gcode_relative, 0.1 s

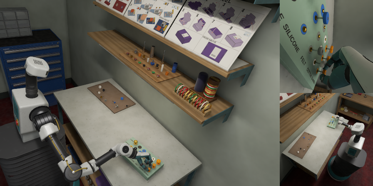R 517 -639 57, 12 -77 -63, 99 14 3, 3, tips 15 34 124, 16 60 125, 7 43 70, -9 41 62, -21 39 56. Base. Camera -132 -1157 1189, 55 61 -57, 79 -60 13

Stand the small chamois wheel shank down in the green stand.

G91 G1 X0.1 Y-0.1 Z0.9 A0.0 B0.0 C0.0 S0.0
M100 (thumb) 0.4 -2.6 0.8
M100 (index) 0.0 1.0 1.0
